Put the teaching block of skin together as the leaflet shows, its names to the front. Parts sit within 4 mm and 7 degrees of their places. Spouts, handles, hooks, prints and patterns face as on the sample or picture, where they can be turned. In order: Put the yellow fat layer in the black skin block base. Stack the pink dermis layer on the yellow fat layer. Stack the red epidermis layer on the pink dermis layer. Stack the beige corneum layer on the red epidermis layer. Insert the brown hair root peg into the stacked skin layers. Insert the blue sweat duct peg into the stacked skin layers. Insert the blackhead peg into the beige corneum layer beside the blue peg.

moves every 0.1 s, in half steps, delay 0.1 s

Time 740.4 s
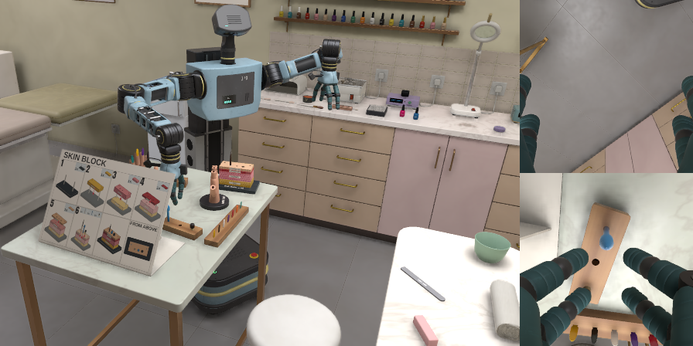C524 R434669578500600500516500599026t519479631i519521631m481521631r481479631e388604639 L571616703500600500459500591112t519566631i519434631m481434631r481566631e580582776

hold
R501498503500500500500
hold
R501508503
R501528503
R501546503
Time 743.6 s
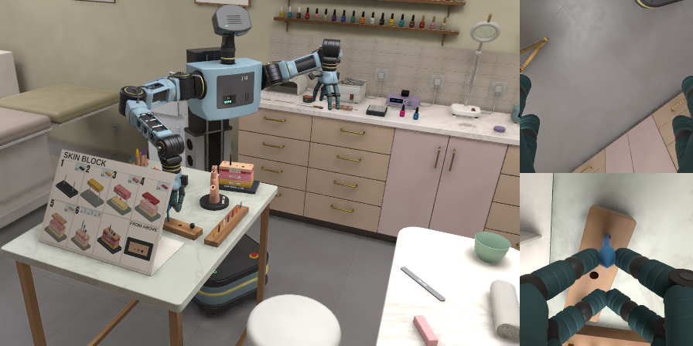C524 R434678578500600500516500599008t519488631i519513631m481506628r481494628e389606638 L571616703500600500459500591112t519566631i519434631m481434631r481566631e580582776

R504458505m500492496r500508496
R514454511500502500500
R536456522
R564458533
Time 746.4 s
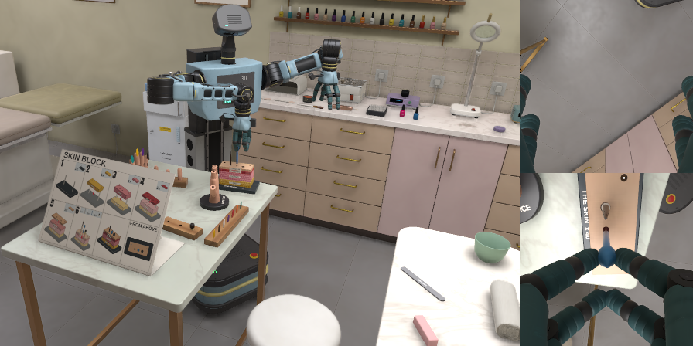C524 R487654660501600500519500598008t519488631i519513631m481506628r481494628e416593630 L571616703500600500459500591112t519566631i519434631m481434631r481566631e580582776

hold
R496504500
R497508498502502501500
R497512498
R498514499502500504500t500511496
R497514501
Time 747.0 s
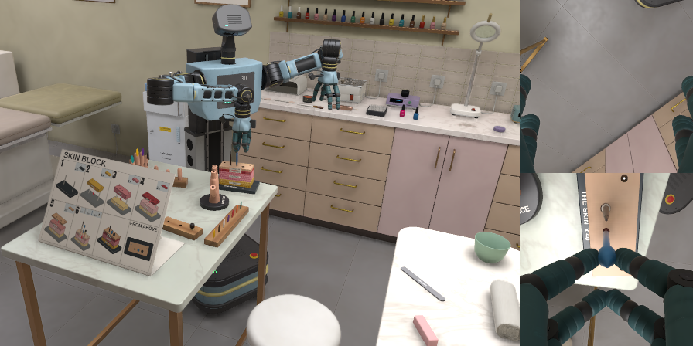C524 R487655660501600501520499598008t519488631i519513631m481506628r481494628e416593630 L571616703500600500459500591112t519566631i519434631m481434631r481566631e580582776

R499514502
R498514503500500500500
R499514502
R497514501t500510496i500483493m500493497r500507497
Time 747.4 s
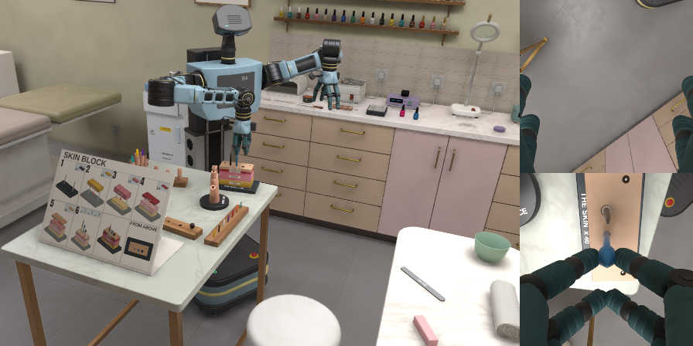C524 R487658660499600502519499598008t519488631i519513631m481506628r481494628e417595630 L571616703500600500459500591112t519566631i519434631m481434631r481566631e580582776

R497514501
R497514501i500484493m500494497r500506497
R499514502t500509496
R499514502
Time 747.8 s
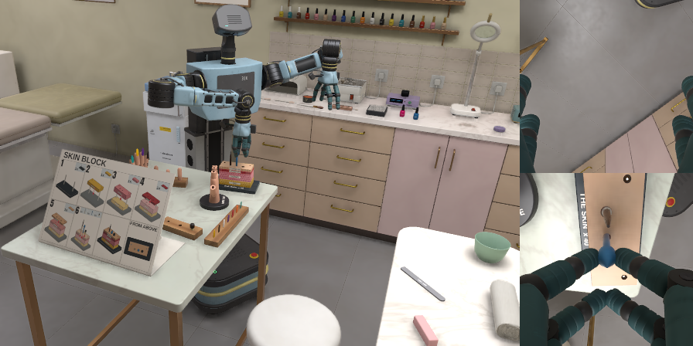C524 R487660660499600502519499598008t519488631i519513631m481506628r481494628e417596630 L571616703500600500459500591112t519566631i519434631m481434631r481566631e580582776

R499514502
R497514501
R497514501t500510496i500483492m500493496r500507497
R499514502
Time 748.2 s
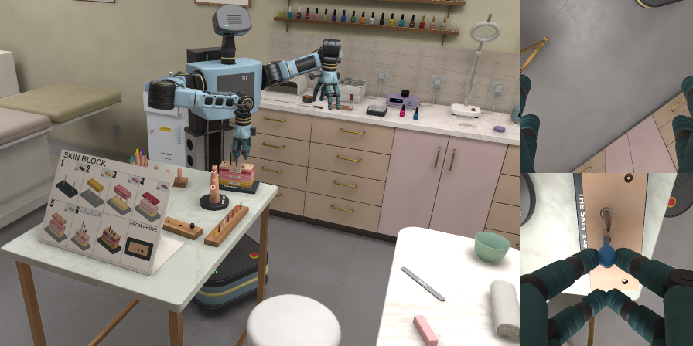C524 R487663660499600502519499598008t519488631i519513631m481506628r481494628e417597630 L571616703500600500459500591112t519566631i519434631m481434631r481566631e580582776

R499514502
R499516502
R497516501t500511496i500482492m500492496r500508496
R497514501
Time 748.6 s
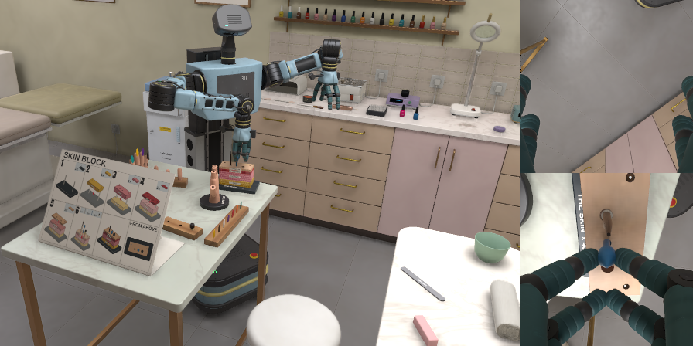C524 R487665660499600502519499598008t519488631i519513631m481506628r481494628e418598630 L571616703500600500459500591112t519566631i519434631m481434631r481566631e580582776

R497514501
R499514502
R499514502
R499514502
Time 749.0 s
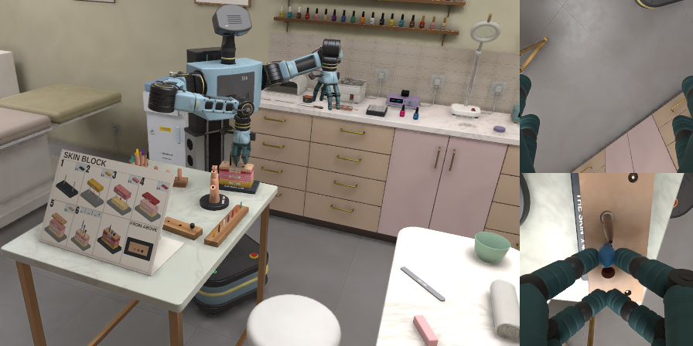C524 R487668660499600502519499598008t519488631i519513631m481506628r481494628e418599630 L571616703500600500459500591112t519566631i519434631m481434631r481566631e580582776

R499514502t500510496i500483492m500493497r500507497
hold
hold
hold
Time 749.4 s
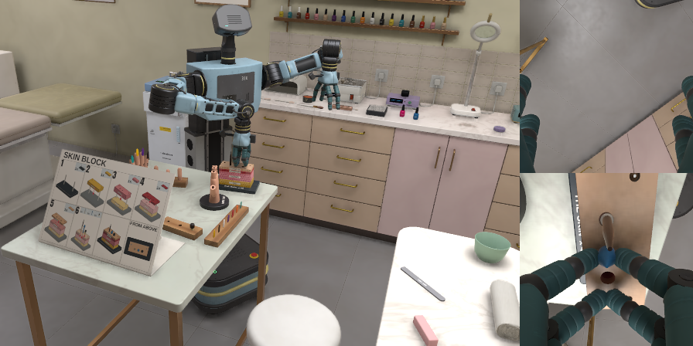C524 R487670660499600502519499598008t519488631i519513631m481506628r481494628e418600629 L571616703500600500459500591112t519566631i519434631m481434631r481566631e580582776

hold
Rt500505499i500491497m500497499r500503499
Rt500501500i500501500m500500499r500500499
Rt500498500i500502500m500502500r500498500
Rt500496500i500504500m500504500r500496500
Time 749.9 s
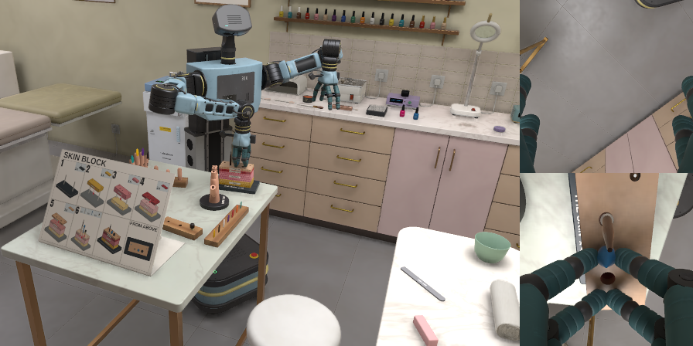C524 R487670660499600502519499598011t519487632i519514631m481507628r481493628e418600629 L571616703500600500459500591112t519566631i519434631m481434631r481566631e580582776

Rt500492499i500506499m500508501r500492501
Rm500509502r500491502
Rt500496500i500503500m500509502r500492502
Rt500499500r500494502
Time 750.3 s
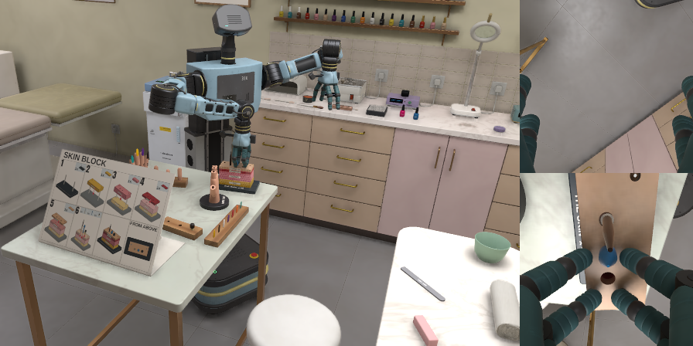C524 R487670660499600502519499598022t519481631i519519631m481513629r481487629e418600629 L571616703500600500459500591112t519566631i519434631m481434631r481566631e580582776

Rm500504501r500496501
hold
hold
R497480501t500498500i500502500m500503500r500497500e499486502
R497462501e496478502
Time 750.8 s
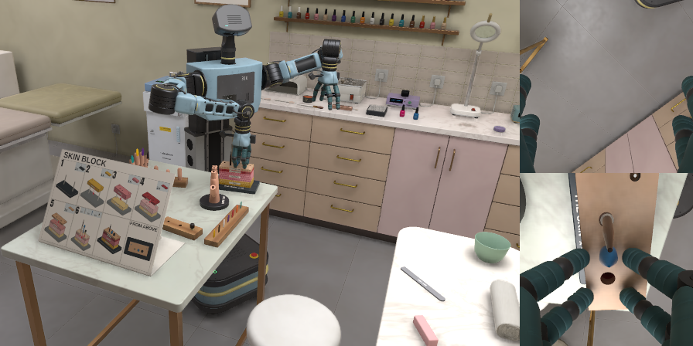C524 R487670660499600502519499598024t519480631i519520631m481519631r481481631e418600629 L571616703500600500459500591112t519566631i519434631m481434631r481566631e580582776

R499450494
R502452485
R507464455
R511476425
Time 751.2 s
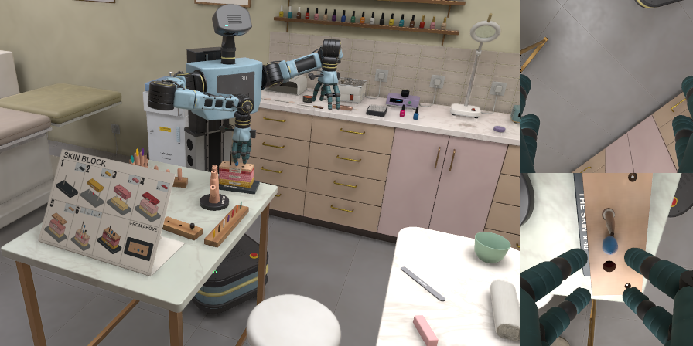C524 R487664659499600501519499598028t519478631i519522631m481522631r481478631e417596630 L571616703500600500459500591112t519566631i519434631m481434631r481566631e580582776

R513490395
R511500375
R505508367498500499500
R498512362e490506501
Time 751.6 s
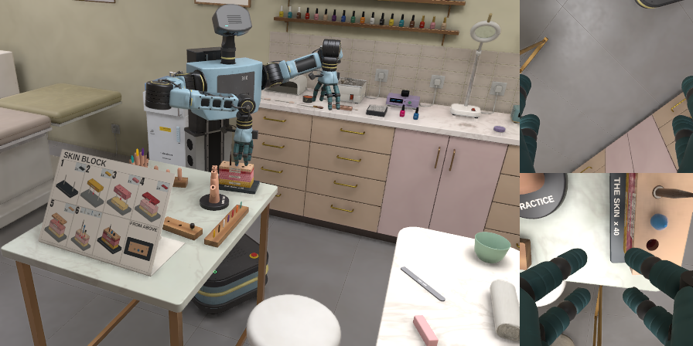C524 R489661644499600502519498598028t519478631i519522631m481522631r481478631e415597630 L571616703500600500459500591112t519566631i519434631m481434631r481566631e580582776

R485516364
R475516365496498500500
R460518367
R448522371
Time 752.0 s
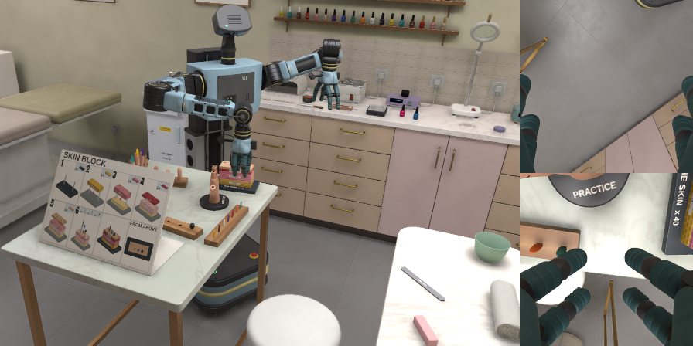C524 R488663622500600502519498598028t519478631i519522631m481522631r481478631e413598630 L571616703500600500459500591112t519566631i519434631m481434631r481566631e580582776

R439524375
R434528379497498498500e485510502
R431534384
R430540386496498500500
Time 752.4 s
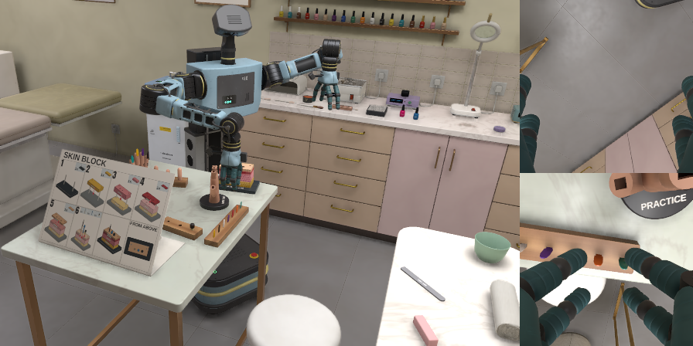C524 R479667601500600502518498598028t519478631i519522631m481522631r481478631e410601631 L571616703500600500459500591112t519566631i519434631m481434631r481566631e580582776

R426542388
R424544392
R423544396
R429542406
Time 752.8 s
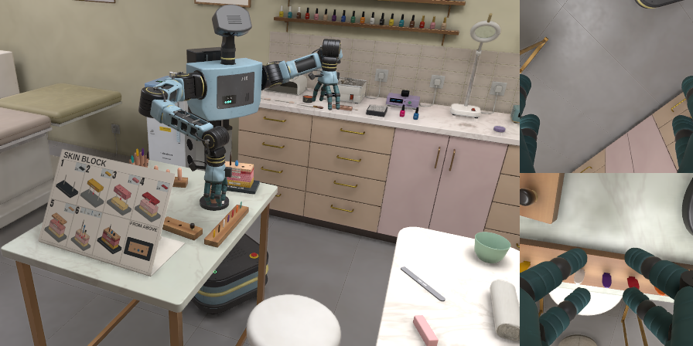C524 R468673582500600501517499599028t519478631i519522631m481522631r481478631e410604630 L571616703500600500459500591112t519566631i519434631m481434631r481566631e580582776

R441534424
R457524445
R472514469
hold
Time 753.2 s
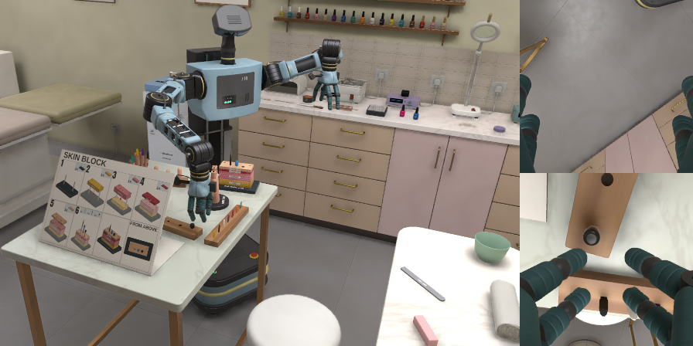C524 R457680568500600501517499599028t519478631i519522631m481522631r481478631e414609630 L571616703500600500459500591112t519566631i519434631m481434631r481566631e580582776

hold
hold
hold
hold
hold
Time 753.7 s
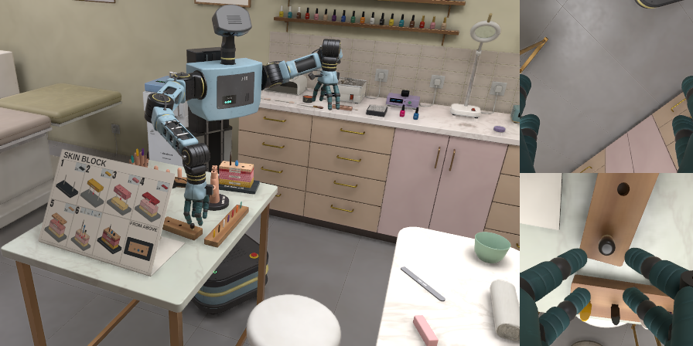C524 R456680567500600500517500599028t519478631i519522631m481522631r481478631e414609630 L571616703500600500459500591112t519566631i519434631m481434631r481566631e580582776

R501498503
R501496503
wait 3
R501514503500498500500
R501530503e517508499
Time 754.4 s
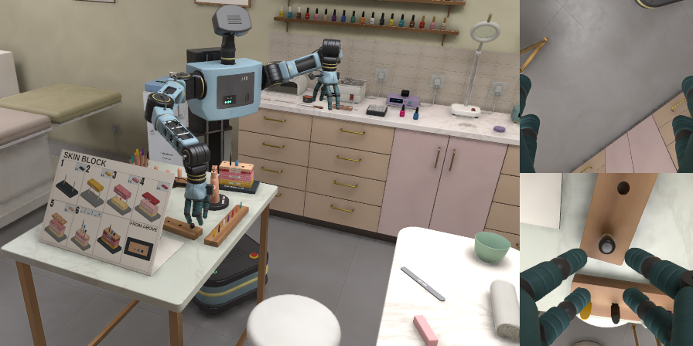C524 R456680567500600500517500599028t519478631i519522631m481522631r481478631e415609630 L571616703500600500459500591112t519566631i519434631m481434631r481566631e580582776

R501540503
R501536503
R500526504
hold
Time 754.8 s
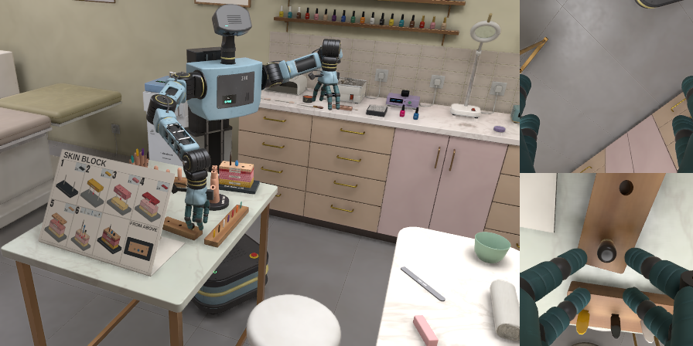C524 R456686567500600500516500599028t519478631i519522631m481522631r481478631e417610630 L571616703500600500459500591112t519566631i519434631m481434631r481566631e580582776

hold
hold
R499498502
hold
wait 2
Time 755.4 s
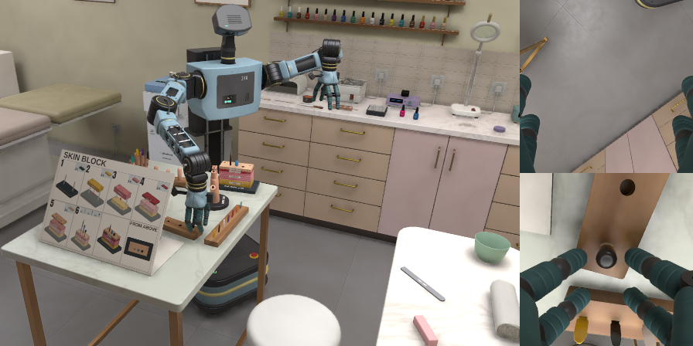C524 R456687567500600500516500599028t519478631i519522631m481522631r481478631e417611630 L571616703500600500459500591112t519566631i519434631m481434631r481566631e580582776

Rt500511500i500490500m500490500r500510500
Rt500503499i500495498m500496499r500504499
Rt500503500i500496500m500497500r500503500
Rt500505500i500495500m500496500r500504500
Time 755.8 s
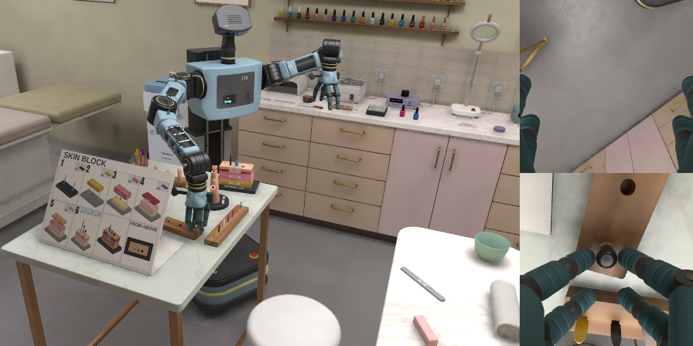C524 R456687567500600500516500599017t519483631i519516631m481517630r481483630e417611630 L571616703500600500459500591112t519566631i519434631m481434631r481566631e580582776

Rt500504501i500497501m500497501r500503501
Rt500505500i500496500m500496500r500504500
Rt500502499m500498499r500501499
Rt500506497i500490496m500492497r500507497
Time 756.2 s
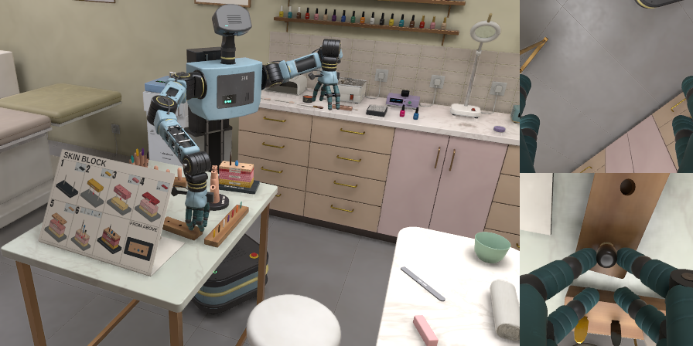C524 R456687567500600500516500599012t519486631i519515632m481513631r481487631e417611630 L571616703500600500459500591112t519566631i519434631m481434631r481566631e580582776

Rt500510495i500483492m500487494r500513494
Rt500511495i500481491m500486493r500514493
Rr500511495
Rt500511496m500492497
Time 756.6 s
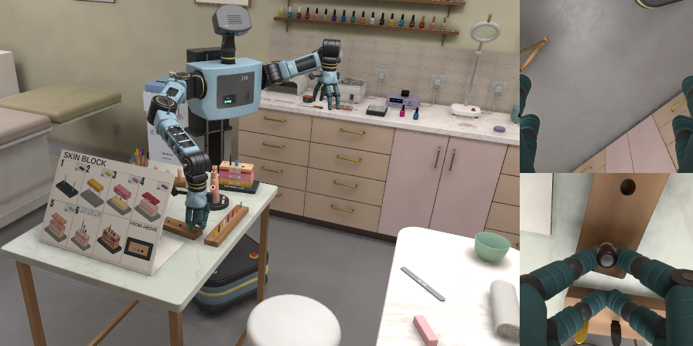C524 R456687567500600500516500599009t519488630i519513631m481506627r481494627e417611630 L571616703500600500459500591112t519566631i519434631m481434631r481566631e580582776

Rm500492497
hold
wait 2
R501488503
R501468503
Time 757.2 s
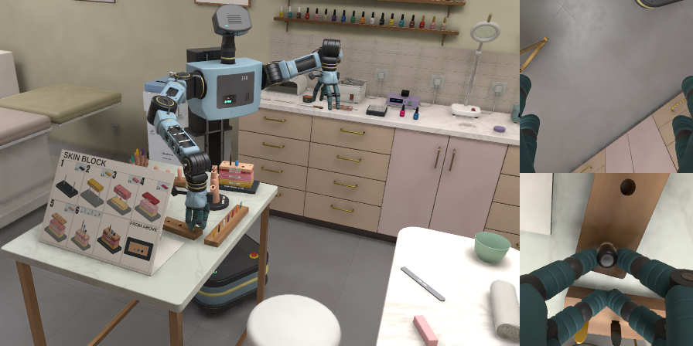C524 R456687567500600500516500599009t519488630i519513631m481506628r481494627e417611630 L571616703500600500459500591112t519566631i519434631m481434631r481566631e580582776

R504454509
R511450521
R525452544
R542452573
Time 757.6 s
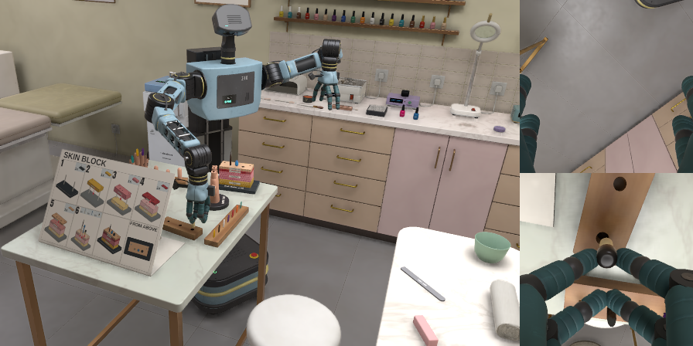C524 R458681568500600500516500599009t519488630i519513631m481506628r481494627e415609630 L571616703500600500459500591112t519566631i519434631m481434631r481566631e580582776

R558452597
R569452613e475472506
R573452621e486474503
R574452624503502499500e500476500
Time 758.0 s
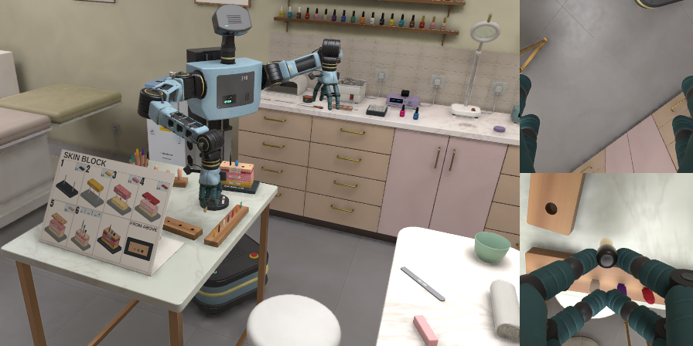C524 R467673583500600499516501599009t519488630i519513631m481506628r481494627e408604631 L571616703500600500459500591112t519566631i519434631m481434631r481566631e580581776

R576450625e507478500
R573448625e518478497
R569450628e523476498
R562454632
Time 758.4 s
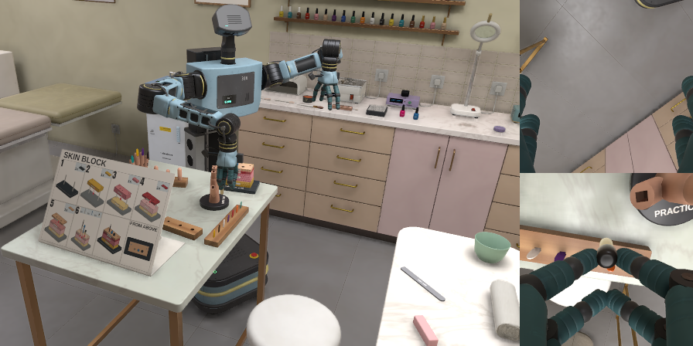C524 R479665603500600499517501598009t519488630i519513631m481506628r481494627e408600631 L571616703500600500459500591112t519566631i519434631m481434631r481566631e580582776

R551464638502502501500
R542476646
R535488649
R527498651
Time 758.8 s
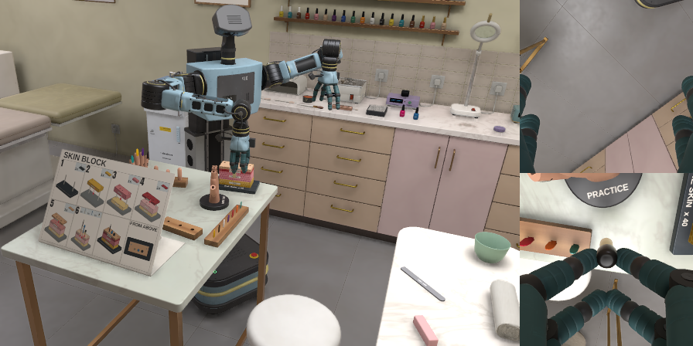C524 R488660625500600499518501598009t519488630i519513631m481506628r481494627e411597631 L571616703500600500459500591112t519566631i519434631m481434631r481566631e580582776

R522504650e543490496
R520510646e552490497
R515514627e553492498
R511516601503502499500
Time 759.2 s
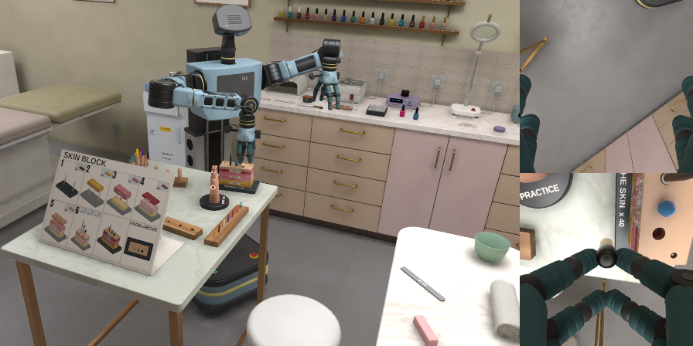C524 R492660648500600499518501598009t519488630i519513631m481506628r481494627e418596630 L571616703500600500459500591112t519566631i519434631m481434631r481566631e580582776

R506514567
hold
hold
hold
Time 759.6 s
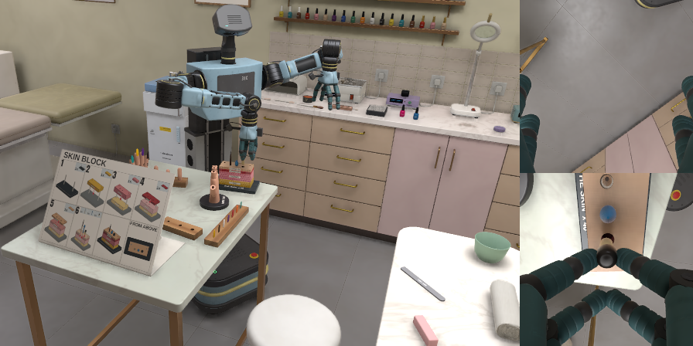C524 R493663659500600499519501598009t519488630i519513631m481506628r481494627e424595630 L571616703500600500459500591112t519566631i519434631m481434631r481566631e580582776

R499500502
R499500502
hold
hold
R497500501
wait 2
R497502501
R497506501497500501500
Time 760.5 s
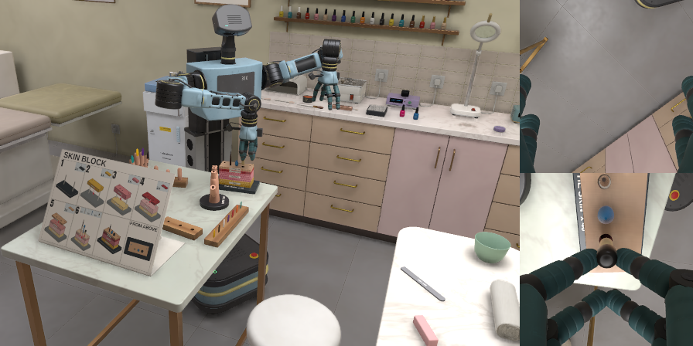C524 R493663659500600500519500598009t519488630i519513631m481506628r481494627e424596630 L571616703500600500459500591112t519566631i519434631m481434631r481566631e580582776

R496510500494500501500
R496512500
R497512501494500501500
R497512501
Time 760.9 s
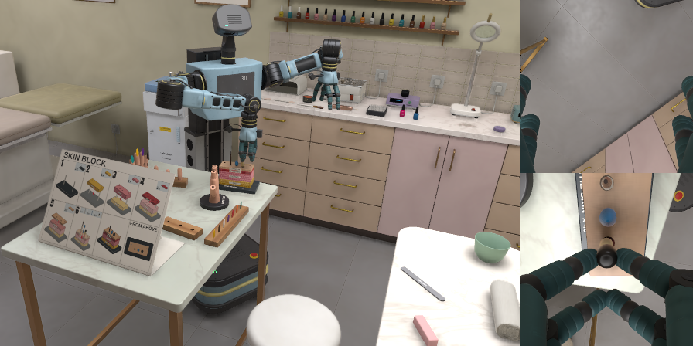C524 R493665659499600498519503598009t519488630i519513631m481506628r481494627e425596630 L571616703500600500459500591112t519566631i519434631m481434631r481566631e580582776

R497512501
R497512501
R497514501
R499514502
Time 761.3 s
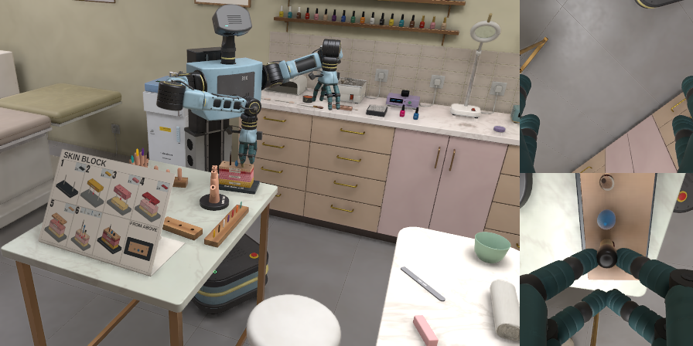C524 R493667659499600497519503598009t519488630i519513631m481506628r481494627e425597630 L571616703500600500459500591112t519566631i519434631m481434631r481566631e580582776

R499512502
R499512502
R497512501
R497514501t500510496i500481491
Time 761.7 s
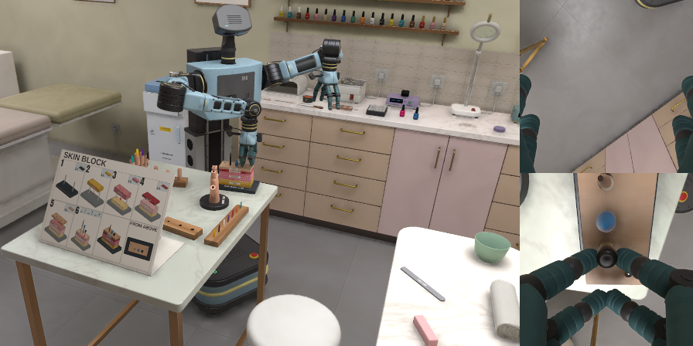C524 R493669659499600497519504598009t519488630i519513631m481506628r481494627e426598630 L571616703500600500459500591112t519566631i519434631m481434631r481566631e580582776

R497510501
hold
hold
hold
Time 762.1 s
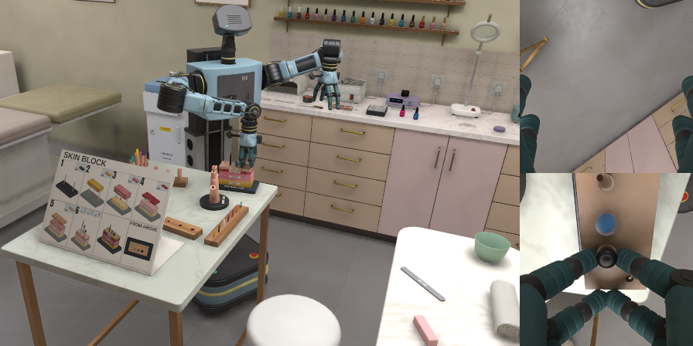C524 R493670659499600497519503598009t519488630i519513631m481506628r481494627e426598629 L571616703500600500459500591112t519566631i519434631m481434631r481566631e580582776

Rt500508497i500486494m500494497r500506497
Rt500503499i500495498m500498499r500502499
Rt500499500i500501500m500501500r500499500
Rt500497500i500503500m500503500r500497500
Rt500495500i500505500m500505500r500495500
Rt500493500i500508500m500510502r500491502
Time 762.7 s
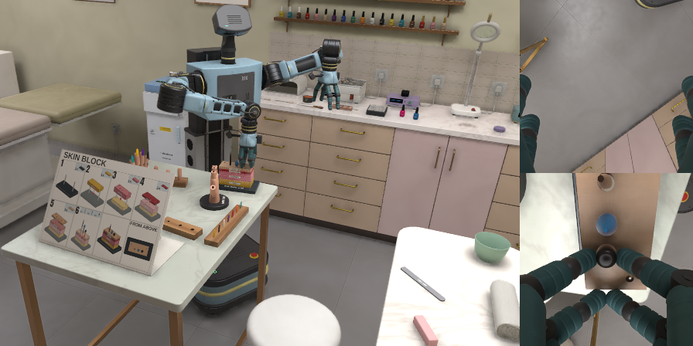C524 R493670659499600497519503598013t519485631i519515631m481507628r481492628e426598629 L571616703500600500459500591112t519566631i519434631m481434631r481566631e580582776

Ri500508500m500510502r500490502
Rt500497500i500507500m500509502r500491502
Ri500505501r500494502
Rm500504501
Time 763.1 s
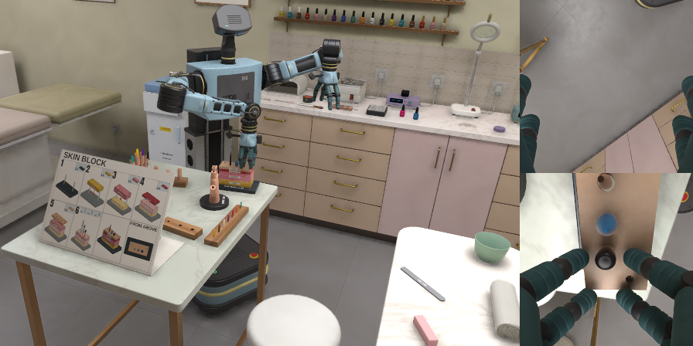C524 R493670659499600497519503598027t519479631i519522630m481517630r481483629e426598629 L571616703500600500459500591112t519566631i519434631m481434631r481566631e580582776

Ri500503501r500498501
hold
Ri500502500
hold
Ri500501500
R499492502t500487500i500514500m500514500r500487500
R499474502t500485500i500519500m500520500r500484500
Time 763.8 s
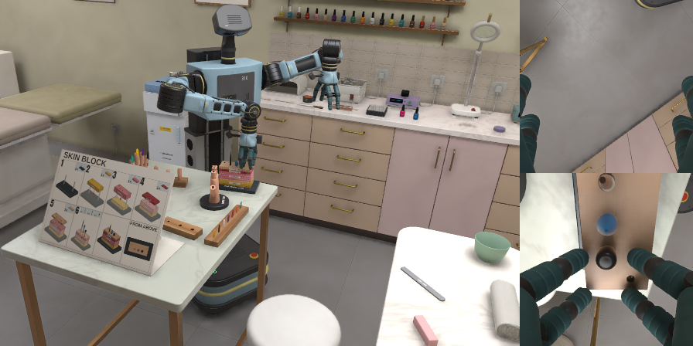C524 R493670659499600497519503598029t519479631i519524631m481521631r481480631e426598629 L571616703500600500459500591112t519566631i519434631m481434631r481566631e580582776

R498444499i500514500m500516500
R494414499i500504500m500507500e485462505
R482396491i500498500m500501500r500497500e470456507
R460392480m500499500e441460508
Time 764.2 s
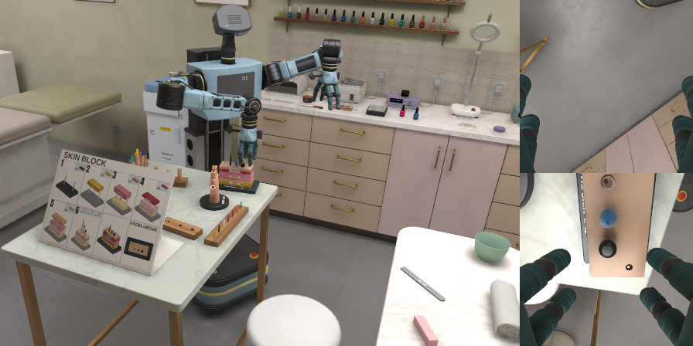C524 R493663659499600497519504598058t519465631i519539631m481537631r481465631e424596630 L571616703500600500459500591112t519566631i519434631m481434631r481566631e580582776

R439402465e418472511
R422416454
R422436454
R433454463
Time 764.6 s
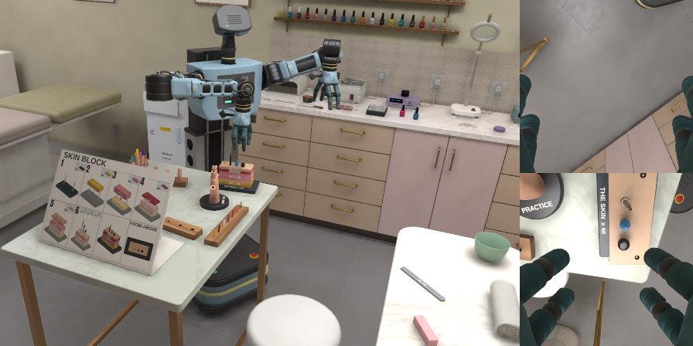C524 R485647654500600497519503598056t519464631i519537631m481537631r481464631e413590631 L571616703500600500459500591112t519566631i519434631m481434631r481566631e580582776

R455470477
R475484487
hold
hold
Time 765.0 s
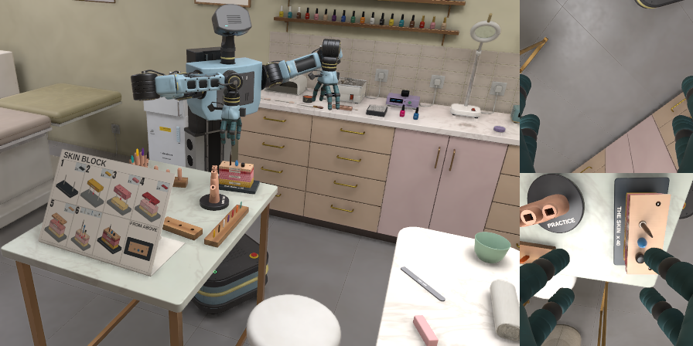C524 R477641649500600497519503598056t519464631i519537631m481537631r481464631e402591634 L571616703500600500459500591112t519566631i519434631m481434631r481566631e580582776

hold
hold
hold
hold
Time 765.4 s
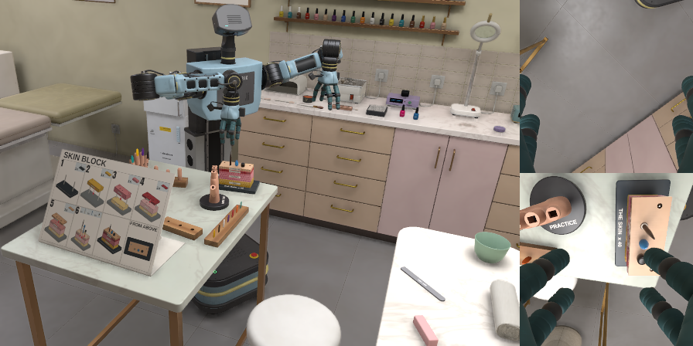C524 R476641649499600497519503598056t519464631i519537631m481537631r481464631e402591634 L571616703500600500459500591112t519566631i519434631m481434631r481566631e580582776

hold
hold
hold
hold
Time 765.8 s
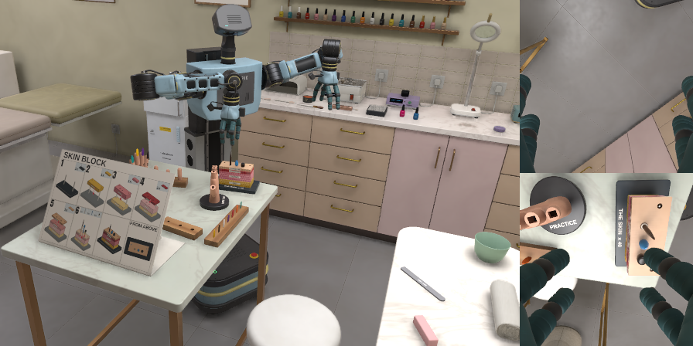C524 R476641649499600497519503598056t519464631i519537631m481537631r481464631e402591634 L571616703500600500459500591112t519566631i519434631m481434631r481566631e580582776

done
